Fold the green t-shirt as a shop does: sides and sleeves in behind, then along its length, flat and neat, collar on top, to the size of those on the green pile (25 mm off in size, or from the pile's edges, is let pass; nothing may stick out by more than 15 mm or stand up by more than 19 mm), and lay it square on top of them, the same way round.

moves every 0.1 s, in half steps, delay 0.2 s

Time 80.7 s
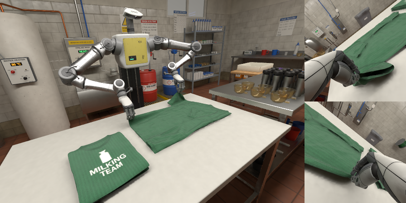C522 R457608456501600497551497414000t518547632i525562635m506562635r489558631e357535479 L555594541503600496449505586000t518453632i525439635m507444634r489445631e606509612

R508486485505500503500t500510496 L520464466503500503500t501489496
R510486484504500501500t500510496 L520464466503500503500t501489495
R510488484504500501500t500510496 L523464464504500501500t501489495
R510488484505500503500t500510496 L523466464504500501500t501489495e503458478
R510490484505500503500t500510496 L523468462503500503500t501489496m500501499
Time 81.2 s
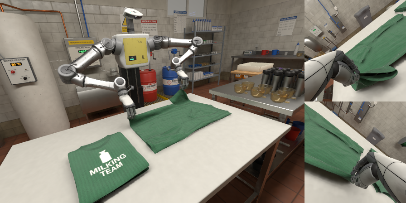C522 R460605452499600502551502414000t518546632i525562635m506562635r489558631e360532475 L561585532500600500449500586000t518453632i525439635m507444634r489446631e607499609

R510490482503500503500t500511496 L523472462503500503500t501489496
R510492482503500503500t500511496 L523478462504500501500t501489496
R510492484503500503500t500511496m500497499 L523482464504500501500t501489496
R510496484505500503500t500511496i498490497 L523490462t501489496
R508498483t500511496r500499500 L523496462501500502500t501489496
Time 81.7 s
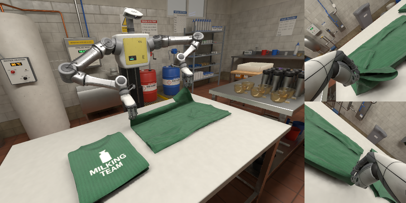C522 R463603447496600506551507415000t518547632i525562635m507562635r489558631e365530471 L567579522498600504449496586000t518452632i525439636m507444633r489446631e608491604

R508500483505500503500t501511496m500496499 L523506462503500503500t501489496
R510502482505500503500t501512495m500496498 L523512462504500501500t501489496e498496465
R510504482505500503500t501512495i499490496r500499500 L524518460504500501500t501489496i498512496
R510504484503500503500t501512495 L524524460t501489496
R510504484503500503500t501512495 L524526460501500502500t501489496m500502500r500501500
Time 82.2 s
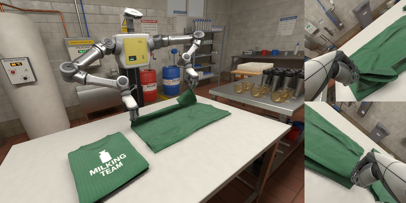C522 R466604443493599511551513415000t518546633i525562636m507561635r489557631e369529468 L574581511496600507449491586000t518452633i525439636m507444633r489446631e607489597

R510506484505500503500t501512496e524492487 L523530462503500503500t501488495
R508506483506500501500t501512496 L525530463504500501500t501488495
R508506483506500501500t501512496 L523530462504500501500t501488495i498513496
R510508484503500503500t501512495 L521530462t501488495
R510506484503500503500t501512495 L521526462501498502500t501488495m499502499r500501500
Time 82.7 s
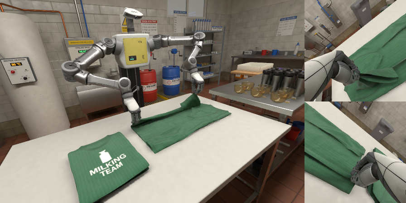C522 R468606438491598516551519416000t518547633i525562635m507561635r489556631e374527465 L580590501494599511450487585000t518452633i525439636m507445634r489447631e606493588

R507506487505500503500t501512495 L523526464502500500500t501487495e489512458
R507504487505500503500t501512495 L521524464502500500500t501487495i498512495m500502499
R507506487503500503500t501512495 L520524466502500500500t501487495
R507506487503500503500t501512495 L520524466501500502500t501487495
R507508487503500503500t501512495 L520526466502500500500t501487495
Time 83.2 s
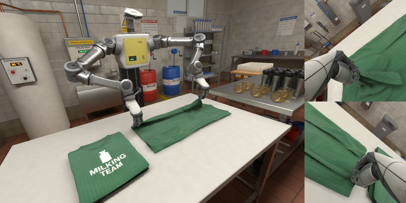C522 R471608434488597521550524417000t518547633i525562635m507561635r489556631e379528463 L586597490492599514450484585000t518452633i525440636m506445634r489447631e603497578

R507506487503500503500t501512495 L520524468502500500500t501487495
R507506489504500501500t501512495 L517522471502500500500t501488495
R504506491504500501500t501512495 L514518475502500500500t501488495
R503504495503502503500t501512495 L513516478502500500500t501488495
R503504495t501512495 L510512482t501488495
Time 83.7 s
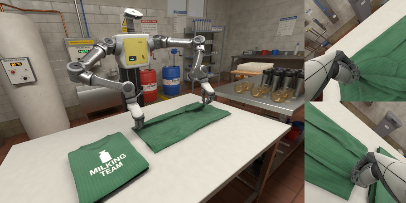C522 R473610431485596525549529418000t518547633i525562635m507561635r489556631e384528462 L592604481490598517450480584000t518452633i525440636m507445634r489448631e600501570

R503502497502500500500t501512495 L507510487500500500500t501488495e487506474
R502502499t501512495 L506508491t501488495
R500500498t501512495 L504504493500500500500t501488495
R498500500500500502500t501512495 L500504498t501488495
Rt501512495 L502500500t501488495
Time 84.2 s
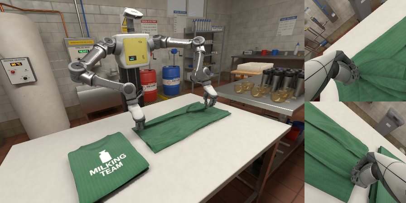C522 R473611429485595526549530418000t518546633i525562635m507561635r489556631e386528462 L594607478489598518450479584000t518452633i525440636m507445634r489448631e598502565

R500498502500500500500t501512495 Lt501488495
Rt501512495 Lt501488495
Rt501512495 Lt501488495
Rt501512495 Lt501488495
Rt501512495 Lt501488495
Rt501512495 Lt501488495
Rt501512496m499496499 Lt501488495
Rt501512496 L500500500t501488495
R500500502498500500500t501512495 L500502498t501488495
R500502500495500497500t501512495i498489496 L502506492t501488495
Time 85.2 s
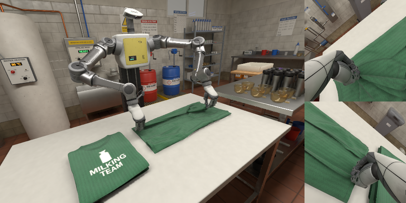C522 R473611429484595526549531418000t518546633i525562635m506561635r489556631e386528461 L594607478490598518450480584000t518452633i525440636m507445634r489448631e597503565

R500504500493500494500t501512495 L505510487497500497500t501488495
R500506498491500494500t501513495m500496498 L508512483t501488495
R500506498491500496500t501513495 L508514481497500497500t501488495
R502508499491500494500t501513495 L511512480495500497500t501488495
R502506499489500493500t501513495 L509512479495500497500t501488495
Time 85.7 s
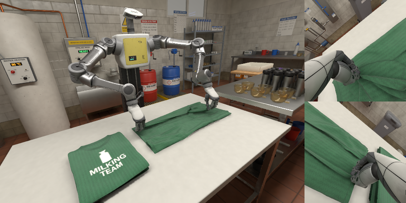C522 R474613429488597521550524417000t518546633i525561635m506561635r489556631e384531463 L596610474491598516450481584000t518452633i525440636m507445634r489448631e596506562

R500506498487500493500t501513495 L511510480493500496500t501488495
R500506498487500493500t501513495 L508510481493500496500t501488495
R500504498489500493500t501513495e499510506 L508508485493500496500t501488495
R500502500493500496500t501512495 L507504489495500497500t501488495
R502500500497500497500t501512495 Lt501488495
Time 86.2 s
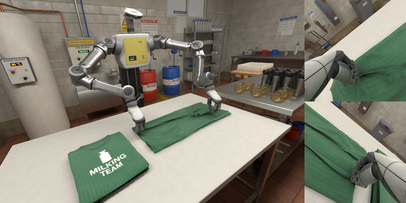C522 R475615427494599511551512415000t518547633i525562635m506561635r489556631e382535466 L599614468494599511449488585000t518452633i525440636m507445634r489448631e593512560

R500500502t501512495 L500500500t501488495
Rt501513495 L500498502498500500500t501488495
Rt501513495 Lt501488495
Rt501513495 Lt501488495
Rt501513495 Lt501488495
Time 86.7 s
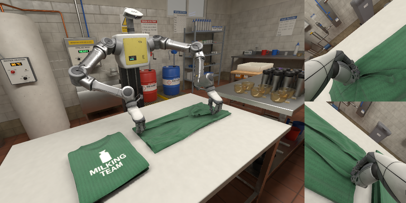C522 R475615427495599509551510415000t518546633i525561635m506561635r489556631e382535466 L600614467495599509449489586000t518452633i525440636m507445634r489448631e593513560

Rt501513495 Lt501488495
R500498502t501513495 Lt501488495
R500498502498500500500t501510496i498491497 L498498500498500500500t501490496i498511496m500501500r500499500
R502498500496500499500t500503498i499494498m500498499r500502500 L500498500497500497500t500496498i499508497m500499500r500497500
R502498499495500497500t499494501i499501500m500502500r500507500 L500498498495500497500t499506501i499501499m500494501r500492500
R501498496493500496500t499494501i500501500m500500501r500505500 L502498499493500496500t498509501i499498499m500494501r500494500
R500498498493500496500t498491502i500504501m500504501r500506500 L502498499493500496500t498509502i499499499r500494500
R502498499495500497500t499495501i500503500m500502500r500503500 L500498500495500497500t499506501i500497500m500498501
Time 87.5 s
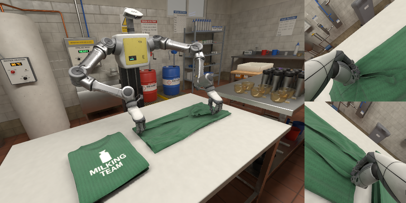C522 R475615426496600506551507414002t517543633i525561635m506562635r489560631e381536467 L600614466496600506449493586000t518455633i525440636m507442634r489442631e593515562

R502498499495500497500t499496501i500503500m500504500r500504500 L500498498495500497500t499504500i500497500m500497500r500495500
R502498499495500497500t500498500i500502500 L502498499495500497500i500496500m500497500
R502498499493500496500t500498500i500502500r500502500 L502498499493500496500t500502500m500497500r500497500
R502498499493500494500t500498500i500502500m500501500r500502500 L500498498493500496500i500498500m500498500r500498500
R500500498495500497500t500498500i500502500m500502500r500502500 L500498498493500496500t499503500i500497500m500496500r500496500
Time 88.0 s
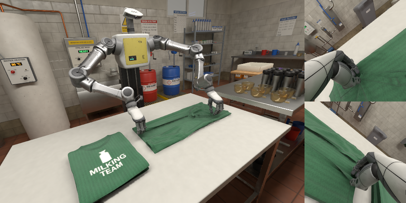C522 R476615425499600501551501414013t516536635i525565636m506566636r489566631e380538468 L601614465499600501449499586011t516463634i525436635m507436635r489435631e593518564

R500498498495500497500t500498500i500502500 L500498498495500497500i500497500
R502498499493500496500t500498500i500502500m500502500r500502500 L502500499495500497500t500503500i500497500m500497500r500497500
R502498499493500496500t499495500i500505500m500505500r500505500 L502498499495500497500t499505500i500495500m500495500r500495500
R504498493t499492500i500508500m500508500r500508500 L503498495494500499500t499508500i500492500m500492500r500492500
R508496485499500498500 L509496486t499507500e490502481
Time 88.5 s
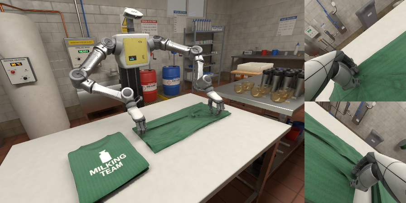C522 R477615424503600495551495414019t516533635i525569636m506568636r489569631e379541470 L602614464503600496449505586019t516467634i525431635m507432635r489431631e593521566

R511496480 L513496480
R511496480 L514494477
R513496480 L511496478
R513494480 L513494478
R510490482 L511490480
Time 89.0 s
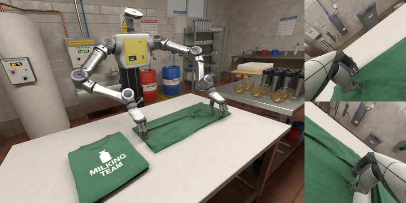C522 R479615419504600494551493414034t514526635i525576636m506576636r489576631e383541469 L605614459503600494449507586034t514475634i525424635m507424635r489423631e591521561

R510482484 L510482484
R509472486 L507472487
R507462487e512474482 L507462487
R505456489 L507456489
R504454491 L506454491
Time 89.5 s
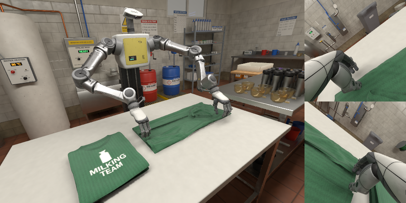C522 R483611414504600494551493414034t514526635i525576636m506576636r489576631e386537466 L608610453503600494449507586034t514475634i525424635m507424635r489423631e590518557

R505466495 L503466497
hold
hold
R500498502
hold
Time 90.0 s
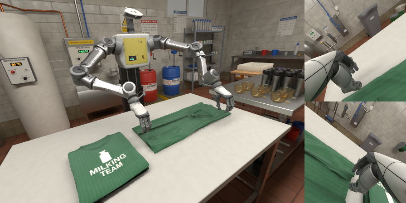C522 R484603412504600494551493414034t514526635i525576636m506576636r489576631e386533464 L609602451503600494449507586034t514475634i525424635m507424635r489423631e591513557

R497498503
R495498505 L495496503 B501499501
R492498508 L493496504 B503499503
R489498510500502500500 L491498504 B505498504
R487498511 L489500504500502500500 B506497505
R484498515500502500500 L485500503500504500500 B507496506
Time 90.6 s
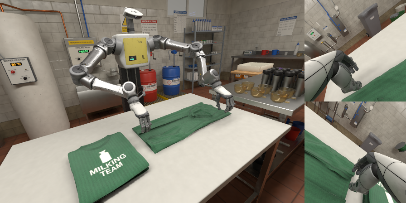C522 R484603412504600494551493414034t514526635i525576636m506576636r489576631e385533463 L609602452503600494449507585034t514475634i525424635m507424635r489423631e591513557

R477500517500504500500 L483498504e497496493 B508496507
R475498519 L480498506500504500500 B509495508
R475498521500504500500 L478498505 B511495509
R474498523500504500500 L478496505500504500500 B512494510
R470500524500504500500e478496507 L476498507500504500500 B512494511
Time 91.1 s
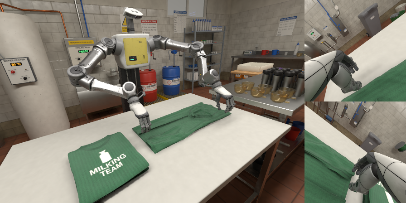C522 R483603412504600494551493414034t514526635i525576636m506576636r489576631e384534458 L608602451504600494449507586034t514475634i525424635m507424635r489423631e593512556

R467498525500504500500 L476500507500506500500 B513494512
R466498529500504500500 L473498508500506500500 B514493512
R466498529500506502500 L471498508500504500500 B515493513
R465500529 L470498505500504500500 B515493513
R465500529500506500500 L470500505500506500500 B515493513
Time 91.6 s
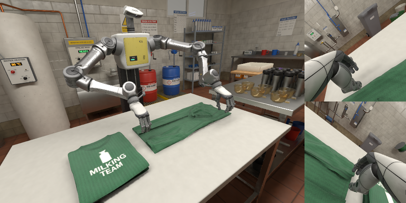C522 R483603412504600493551492414034t514526635i525576636m506576636r489576631e382534450 L609602451504600494449507586034t514475634i525424635m507424635r489423631e596512556

R464500531500506500500 L471500508500506500500 B515492514
R466498531500506500500 L471498508500506500500 B516492514
R465498529e476492507 L470496507500506502500 B516492513
R465498529502504500500 L472498506500506500500 B515493513
R467498527502506500500 L472498506500504500500 B514493513
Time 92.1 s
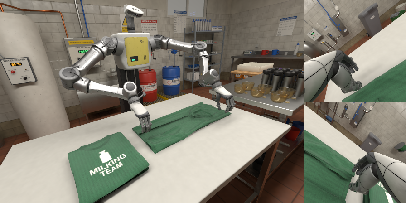C522 R484603412504600493551492414034t514526635i525576636m506576636r489576631e382533441 L609602451504600494449507586034t514475634i525424635m507424635r489423631e599513556

R466498529500506500500 L474498506500504500500 B514493512
R469498528500504500500 L476498507500506500500 B513493512
R470498524500504500500 L476498507 B512494511
R474498523500504500500 L478498507500504502500 B512495510
R476500523500504502500 L480498506500504502500 B511495509
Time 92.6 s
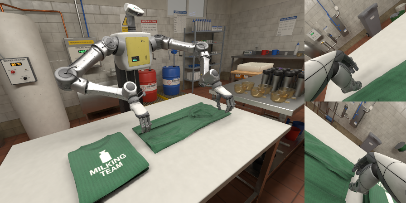C522 R484603412504600494551493414034t514526635i525576636m506576636r489576631e382533433 L609602451504600494449507586034t514475634i525424635m507424635r489423631e602513556

R479498520 L485500505500504500500e498498491 B510495509
R481498518500502500500 L485500505 B508496508
R482498514 L485496505500502500500 B507497506
R485498511500502500500 L488498506 B506497505
R489498510 L491498504500502500500 B504497504
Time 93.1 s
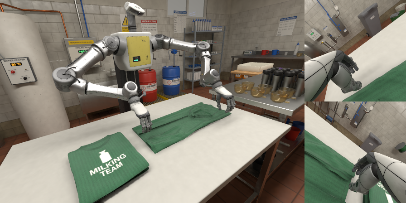C522 R485603412504600494551493415034t514526635i525576636m506576636r489576631e383532428 L609602451504600494449507586034t514475634i525424635m507424635r489423631e604513555

R494500507500502500500e503496497 B503498503
R497498505 L495498503
hold
R499498504
hold
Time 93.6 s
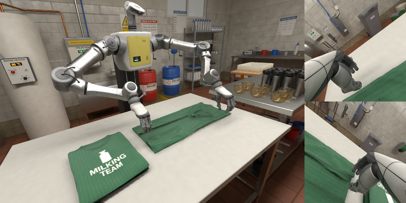C522 R485603411504600494551493414034t514526635i525576636m506576636r489576631e384532426 L609602451504600494449507586034t514475634i525424635m507424635r489423631e604513555

hold
hold
Rm500501500r500501500 L496498501500502500500t500502500i500498500m500498500r500499500
R500498500500498500500t499496500i500504500m500504500r500504500 L491496502t499505500i500495500m500495500r500495500
R500496500500494500500t499494500i500506500m500506500r500506500 L483494502500506500500t499505500i500495500m500495500r500495500
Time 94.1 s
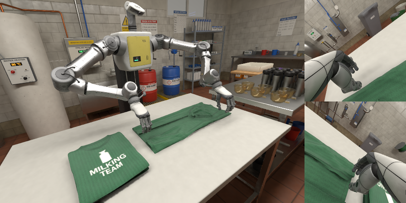C522 R484603411504600494551493414034t514526635i525576636m506576636r489577631e384532426 L609602451504600494449507586035t514475634i525423635m507424635r489423631e604513555

R502496499500492500500 L475492502500508500500
R503496497500488500500i500502500r500502500 L465492502500512500500
R503498495500486500500 L455492500502516500500
R503496495500484500500 L447490498502518500500
R504496493500480500500 L437488498502520500500
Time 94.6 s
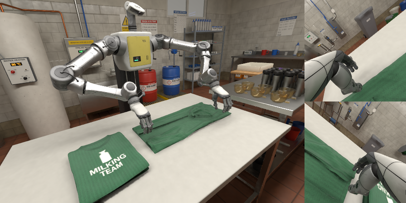C522 R485603410504600494558493419046t513520635i525582636m506582636r489582631e383529425 L602601451503600495457506590045t514480634i525419635m507419635r489418631e604512555

R504496491500478500500 L429488498502524500500e497484479
R507496489500476500500 L420488498502528500500
R507496489500474498500 L415488496504530501500
R507496489500472498500 L413490496503530503500
R505496487500470500500 L409490495503530503500
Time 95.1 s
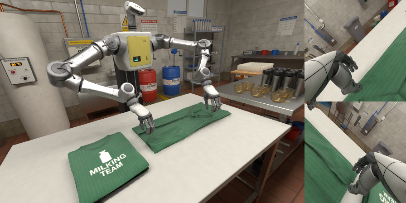C522 R487603407505600495576493435046t513520635i525582636m506582636r489582631e382524423 L580598449502600496481504598045t514480634i525419635m507419635r489418631e604508551

R507496489500470500500 L409492495502532500500e487484460
R507496489498472500500 L409492495502532500500
R507496489500472500500 L409492493503530503500
R505496489500472500500 L409494493503530503500
R505496489500472500500 L411496494502532500500
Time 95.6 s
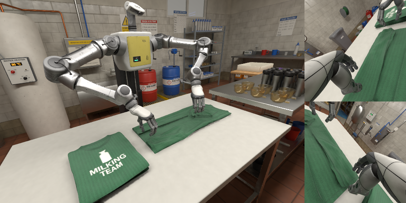C522 R489602404506600497589493455046t513520635i525582636m506582636r489582631e383517421 L558596447501600498507502600045t514480634i525419635m507419635r489418631e600505541

R506498493500472500500 L409498493502532500500
R506498493500470500500 L410498491502530500500e465482438
R504498491500470500500 L410500491502528500500
R505498489500472500500 L408500491502528500500
R506498491500472500500 L408502491500528500500
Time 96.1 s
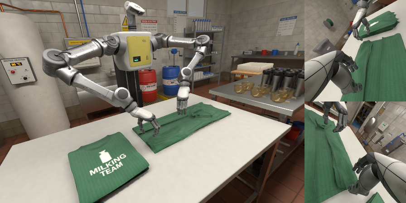C522 R490602401507600498598493481046t513520635i525582636m506582636r489582631e387508416 L534596444501600500534500594045t514480634i525419635m507419635r489418631e593501527

R506498493502472500500 L408504491500528500500
R504498493500472500500 L408506491500528500500
R504502493500474500500 L408508489500528500500
R502506492500474500500 L408508489500528500500
R502508490500472502500 L408510489500528500500
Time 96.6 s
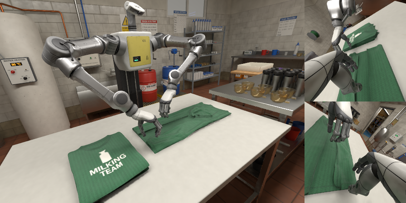C522 R491603398508600500600492506046t513520635i525582636m506582636r489582631e399497411 L510598441501600501557499582045t514480634i525419635m507419635r489418631e580500511

R502510490500472502500e572478482 L411510487500528500500
R504512493500472502500 L412512488500528500500
R501514496501474502500 L419512487500526500500
R499514496500476500500 L425514489500524500500
R501512496500478500500 L434516491500520500500
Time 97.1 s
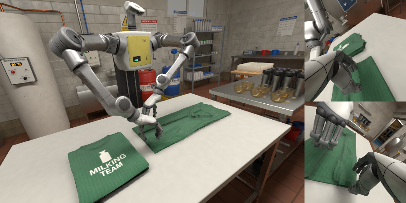C522 R492607395507600502594493533046t513520635i525582636m506582636r489582631e415491407 L485602436502600502577498563045t514480634i525419635m507419635r489418631e560498497

R501512496500480500500e531522497 L443518491500516500500
R503508497500482500500e525524498 L453522491500512500500
R500510498500486502500e521524499 L461524493498510500500
R500506498500488502500e516520500 L468520495498506500500
R500504500500492500500 L478516497498504501500
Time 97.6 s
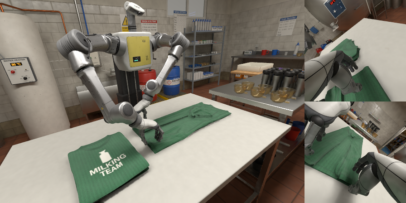C522 R492610393506600503588493547046t513520635i525582636m506582636r489582631e421495407 L472608433502600502584497553045t514480634i525419635m507419635r489418631e541498489

R500502502500494500500 L486510499500504502500
R501500502e504514501 L491504502
L495502503
hold
hold
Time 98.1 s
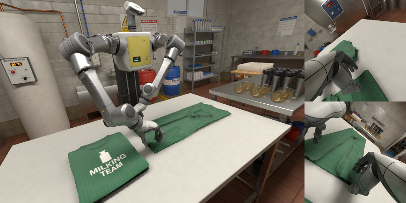C522 R492611393506600503586493551046t513520635i525582636m506582636r489582631e422497407 L468611432502600501586498551045t514480634i525419635m507419635r489418631e536500488

hold
hold
L501498504
R501498504 L503498505
hold
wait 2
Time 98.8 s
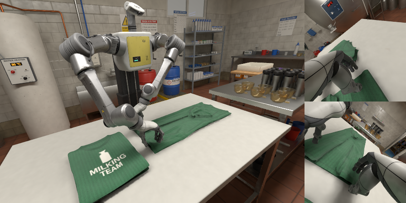C522 R492611393506600503586493551046t513520635i525582636m506582636r489582631e422497407 L469611432502600501586498551045t514480634i525419635m507419635r489418631e537501488

R501496502
R511496496497502495500
R528496486490504489500
R545498474483510484500e500526502
R559494460476516480500e500528502
R563492449470520481500e493534504
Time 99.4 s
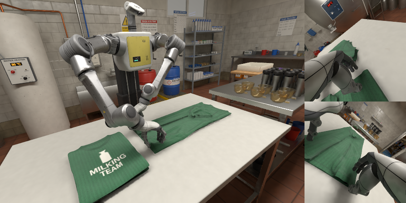C522 R498611389512599497587490548046t513520635i525582636m506582636r489582631e421500407 L468611432502600501586498551045t514480634i525419635m507419635r489418631e537500488

R556492437467524484500e486544507
R541494431467528490500e484550508
R518498430469530499500e479552511
R493504441475528509500e472552514
R470512462485524519500e470554515
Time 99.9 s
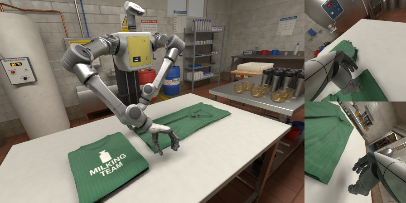C522 R511610371519593468595492531046t513520635i525582636m506582636r489582631e417509408 L469611432502600501586498551045t514480634i525419635m507419635r489418631e537501488

R453516489498516526500e469554517
R447510514511508525500e467544517
R450500540524498522500e467536517
R458490558531490516500e470530515
R467478572535480508500e472526516
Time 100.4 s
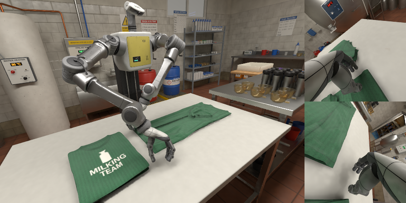C522 R499613369497595469597510520046t513520635i525582636m506582636r489582631e408521413 L468611432502600501586498551045t514480634i525419635m507419635r489418631e537501488

R474466576535474500500e474522514 L501498504
R483458574532470493500e478520513
R487456565527472490500e483518512
R490458553521476490500e488514509
R493466537514482491500e495510505
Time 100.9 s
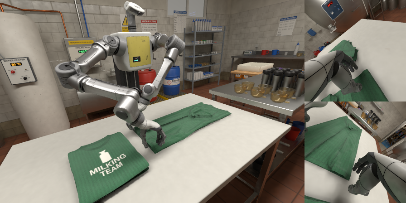C522 R493605388502600496590500543046t513520635i525582636m506582636r489582631e399525417 L469611432502600501586498551045t514480634i525419635m507419635r489418631e537501488

R497480522510488494500e499508504
R500490510
hold
hold
hold
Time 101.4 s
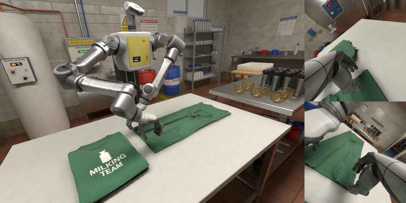C522 R492601393506600504586493551046t513520635i525582636m506582636r489582631e397526418 L469611432502600501586498551045t514480634i525419635m507419635r489418631e537501488

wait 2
Le503506503
Le511516505
Le519528508
L499498506e527544515
Le532560522
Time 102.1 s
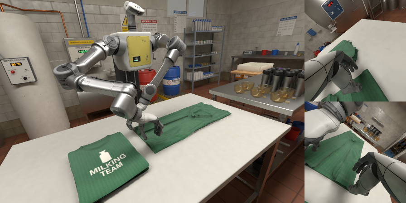C522 R492601393506600504586493551046t513520635i525582636m506582636r489582631e397526417 L469611432502600501586498551045t514480634i525419635m507419635r489418631e540504490

R499498504 Le534578531
Le528590537
Le518580535
hold
hold
